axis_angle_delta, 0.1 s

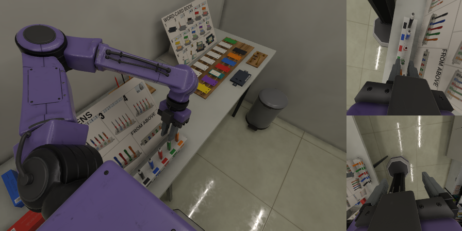R 380 -187 416, 0 0 -100, 0 -100 0, 94. L 335 230 159, -37 0 -93, 4 100 -1, 22. Base. Head 36 54. Camera 110 43 674, 47 35 -81, 59 -81 0

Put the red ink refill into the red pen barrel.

right position: 0.0 0.0 0.0
left position: 4.0 2.0 3.5; rotation: 0.49 -0.02 0.87 11.5
base: 0.0 0.0 0.0
head: -0.2 -0.1
